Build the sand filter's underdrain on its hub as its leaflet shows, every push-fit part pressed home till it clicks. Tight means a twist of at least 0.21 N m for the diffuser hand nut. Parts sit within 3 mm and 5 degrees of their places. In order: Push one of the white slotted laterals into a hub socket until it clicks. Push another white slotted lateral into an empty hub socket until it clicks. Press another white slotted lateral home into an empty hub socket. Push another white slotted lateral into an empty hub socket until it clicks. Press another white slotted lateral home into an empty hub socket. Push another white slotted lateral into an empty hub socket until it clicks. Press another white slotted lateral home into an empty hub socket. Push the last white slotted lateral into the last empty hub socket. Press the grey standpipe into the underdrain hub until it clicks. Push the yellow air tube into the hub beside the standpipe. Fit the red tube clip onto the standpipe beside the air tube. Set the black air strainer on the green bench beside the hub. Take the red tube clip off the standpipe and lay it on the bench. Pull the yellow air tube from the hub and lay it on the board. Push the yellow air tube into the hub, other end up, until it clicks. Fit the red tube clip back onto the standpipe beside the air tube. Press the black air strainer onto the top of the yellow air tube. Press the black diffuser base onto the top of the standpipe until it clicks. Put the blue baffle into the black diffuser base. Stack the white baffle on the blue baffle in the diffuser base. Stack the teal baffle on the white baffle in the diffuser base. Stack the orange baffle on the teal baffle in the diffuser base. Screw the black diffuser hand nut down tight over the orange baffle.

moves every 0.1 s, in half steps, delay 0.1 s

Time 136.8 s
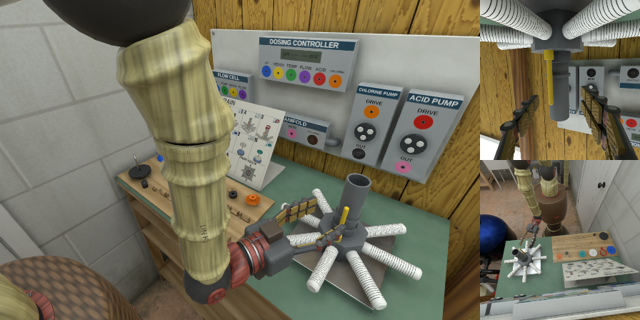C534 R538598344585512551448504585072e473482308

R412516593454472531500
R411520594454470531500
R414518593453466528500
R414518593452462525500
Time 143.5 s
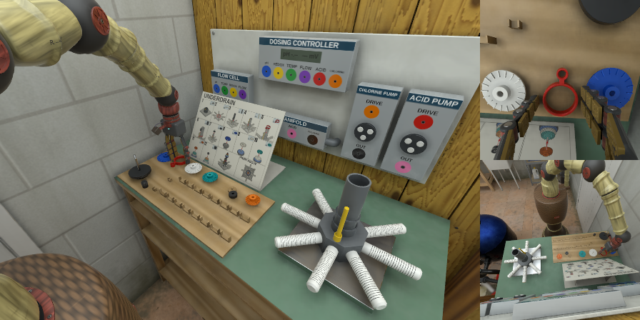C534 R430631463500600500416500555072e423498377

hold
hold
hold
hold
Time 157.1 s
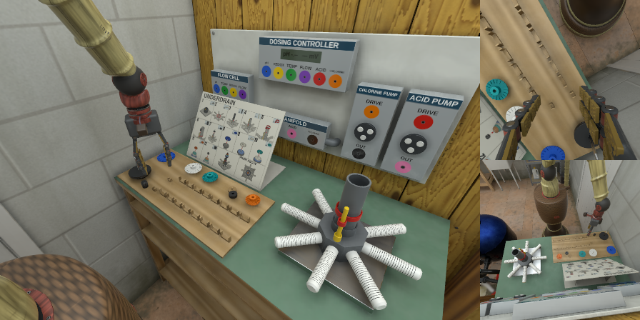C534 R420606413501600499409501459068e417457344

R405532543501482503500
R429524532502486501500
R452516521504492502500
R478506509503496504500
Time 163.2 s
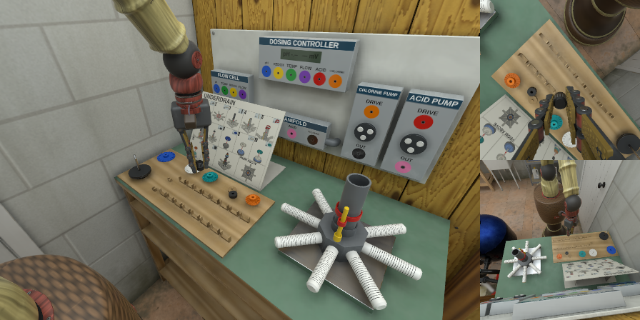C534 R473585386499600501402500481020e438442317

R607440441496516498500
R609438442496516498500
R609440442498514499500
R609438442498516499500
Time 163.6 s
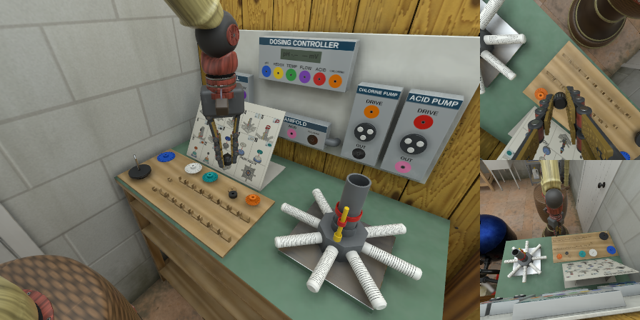C534 R495573374500600501400500492020e442439309

R607440441498516499500
R609438442499516497500
R607438441499514497500
R607438441498514499500
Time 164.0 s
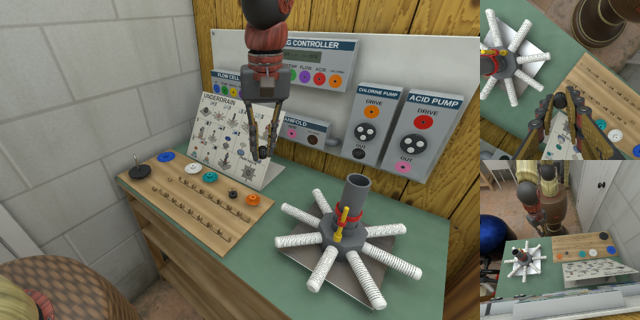C534 R516561363499600501400499503020e448438303

R607444441498516499500
R609454442498516499500
R610480440497516496500
R606512443497514496500
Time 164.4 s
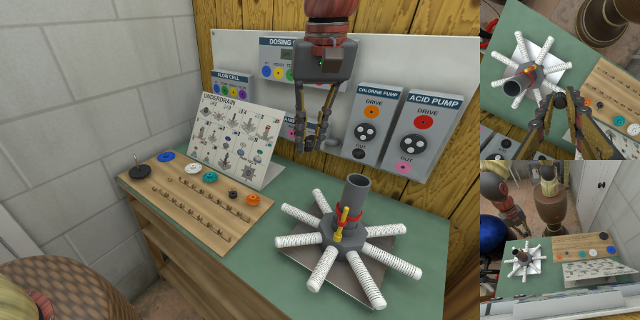C534 R538551352499600501401499514020e458440301

R586560453499514497500
R561594467501516498500
R531612482499514497500
R512606493499512497500
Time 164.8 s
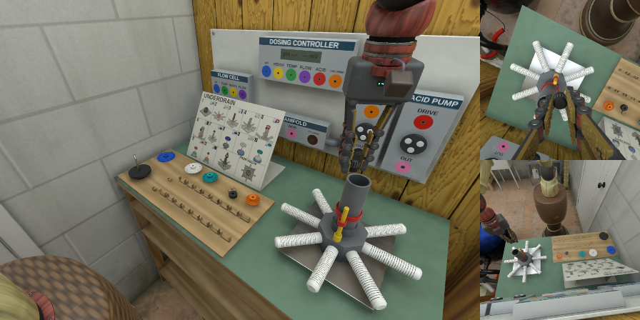C534 R555565343499600500403499524020e471449303

R500582500499510497500
R496556500501508498500
R496526500
hold
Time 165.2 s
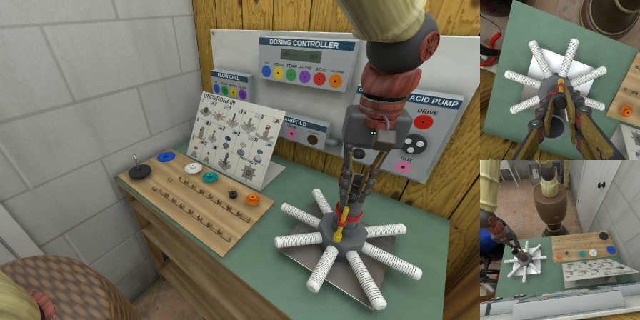C534 R556580343500600500405500530020e476453305

hold
hold
hold
hold
hold
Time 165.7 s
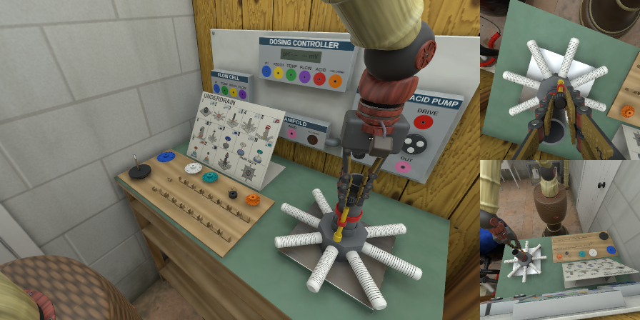C534 R556581343500600500405500530020e476454305

R496498500
hold
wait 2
R497506501
R497516501499500502500
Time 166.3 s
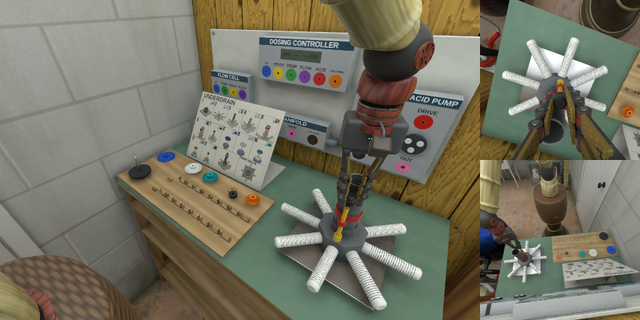C534 R556581343500600500405500530020e476454305

R497520501
R498514499
R498510499
R496508498
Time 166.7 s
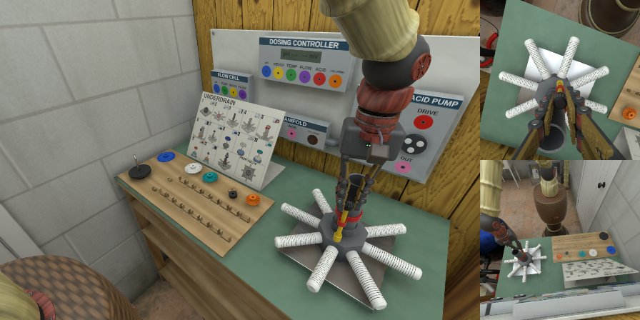C534 R556585343499600499405499530020e478456306

R496504498
R496502498
hold
hold
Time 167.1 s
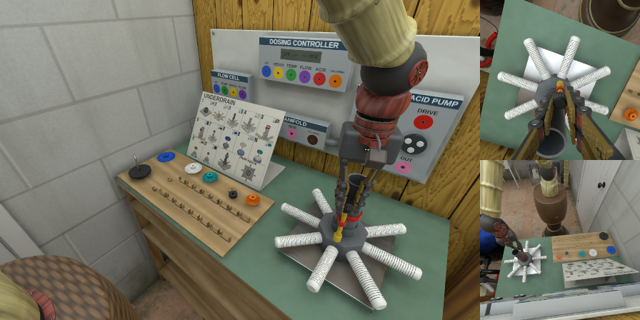C534 R556587343499600500405499530020e478456306

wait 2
R496500498
R496506498
R496510498
R496508498
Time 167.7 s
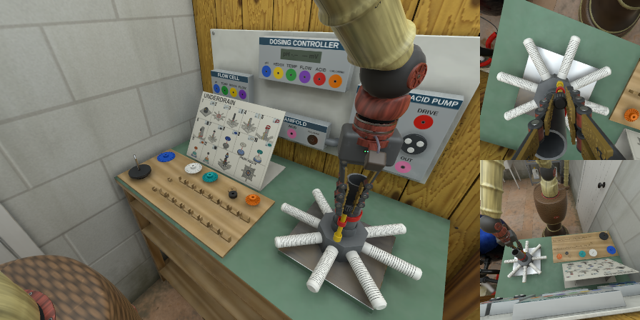C534 R556588343499600500405499530020e479457307

R495508497
R495512497
R496512498500500500500
hold
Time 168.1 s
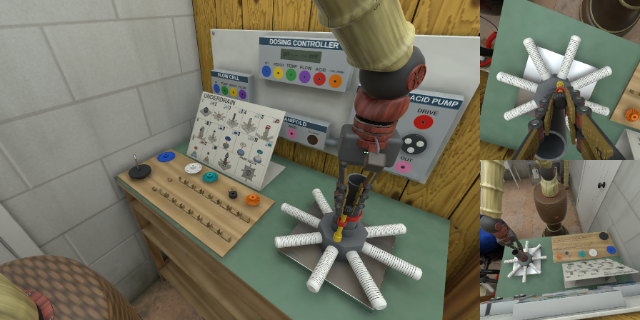C534 R556588343500600500405500530020e479457307

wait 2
R494508499
R495504497
R495500497
R496496498
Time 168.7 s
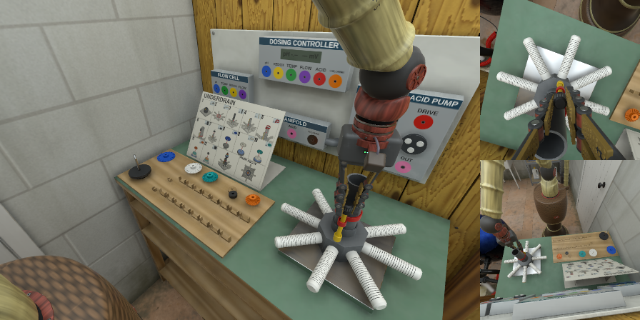C534 R556588343500600500405500530020e479457307

R496494498
R496492498
hold
hold
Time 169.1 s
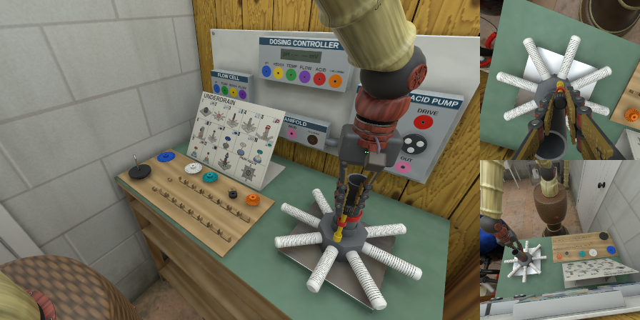C534 R556588343499600500405499530020e479457306

hold
hold
R496490498
R496486498
R496490498
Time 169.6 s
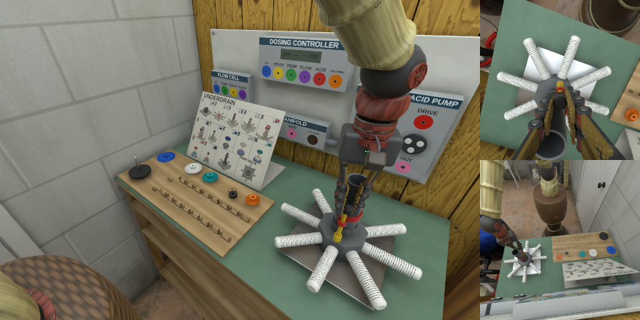C534 R556587343499600500405499530020e478456306

R496500500
R496508500
R496512498
R496512498
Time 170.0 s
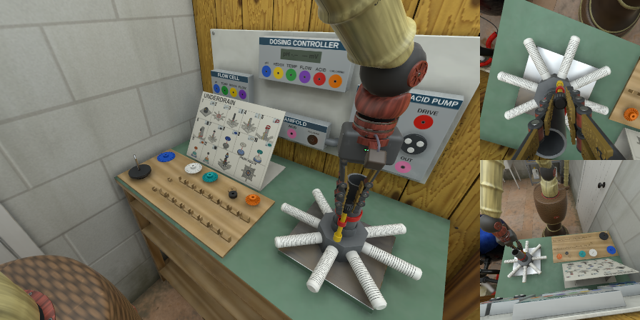C534 R556588343500600500405500530020e479457307

R496512498
R495518497
R495522497
hold
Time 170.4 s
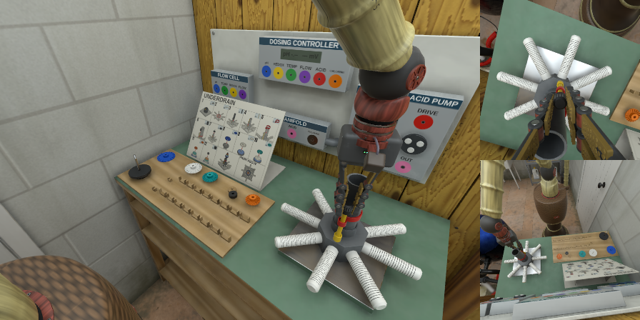C534 R556588343500600500405500530020e479457307

hold
hold
R495514497
R495506497
R495500497
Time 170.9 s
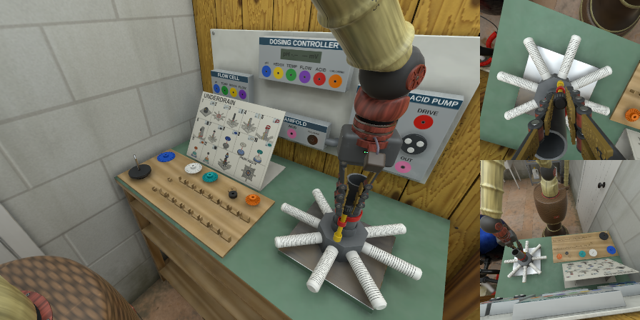C534 R556588344500600500405500530020e479457307

R495496497
R495494497
R496492498
hold
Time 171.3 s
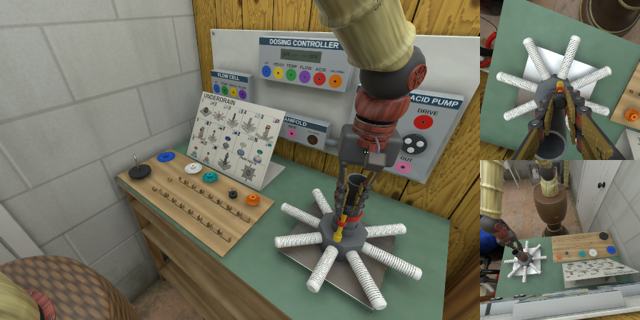C534 R556588343499600500405499530020e479457307

hold
hold
hold
R496490498
R496488498
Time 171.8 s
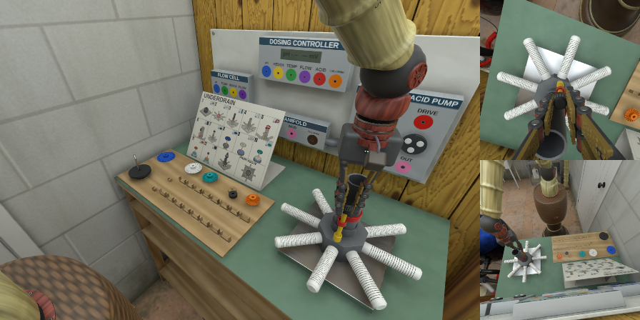C534 R556588343499600500405499530020e478457306

hold
R496500498
R496506498
R496512498
